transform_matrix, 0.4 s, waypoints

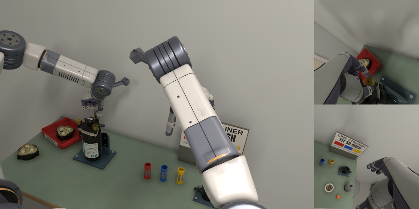R 514 -216 474, 0 0 -100, 100 0 0, 96, tips 15 -12 123, 21 106 124, 4 106 125, -13 107 122, -28 104 102. L 620 285 206, -1 0 -100, -20 -98 0, 6, tips 12 -32 124, 19 -61 124, 7 -44 65, -10 -41 58, -22 -41 53. Camera 13 -544 875, 66 55 -52, 67 -74 6
right matrix: -0.001 1.000 0.000 0.514 1.000 0.001 0.000 -0.216 0.000 0.000 -1.000 0.474; gripper: 0.096; thumb: 0.015 -0.012 0.123; index: 0.021 0.106 0.124; middle: 0.004 0.106 0.125; ring: -0.013 0.107 0.122; little: -0.028 0.104 0.102
left matrix: 0.980 -0.200 -0.007 0.620 -0.200 -0.980 0.002 0.285 -0.007 0.000 -1.000 0.206; gripper: 0.006; thumb: 0.012 -0.032 0.124; index: 0.019 -0.061 0.124; middle: 0.007 -0.044 0.065; ring: -0.010 -0.041 0.058; little: -0.022 -0.041 0.053

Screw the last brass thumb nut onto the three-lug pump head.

right matrix: -0.001 1.000 0.000 0.513 1.000 0.001 -0.001 -0.216 -0.001 0.000 -1.000 0.474
left matrix: 0.376 -0.927 -0.006 0.620 -0.927 -0.376 -0.001 0.285 -0.002 0.006 -1.000 0.206; gripper: 0.000; thumb: 0.020 -0.053 0.116; index: 0.019 -0.044 0.118; middle: 0.007 -0.044 0.064; ring: -0.010 -0.043 0.056; little: -0.022 -0.041 0.051
